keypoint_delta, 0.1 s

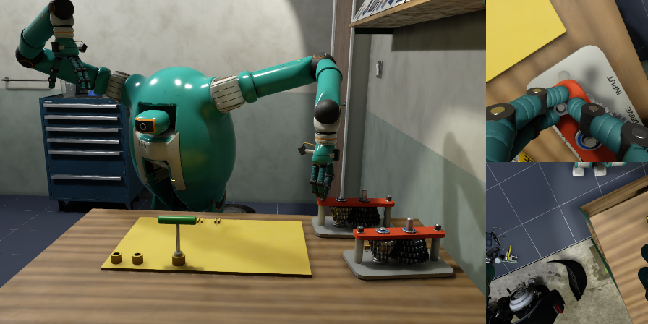R -562 106 1425, 0 100 0, 90 0 -44, 126, tips 0 -75 146, 12 74 147, -12 74 147. L 236 393 1210, 0 100 -1, 61 1 80, 1, tips 0 9 145, 12 -7 146, -12 -13 146. Base. Camera 507, 0 24 97, 100 -1 0

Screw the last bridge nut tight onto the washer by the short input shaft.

R500500500 L501500499500500496502500506t500495498i500503498m500503499 B500500500
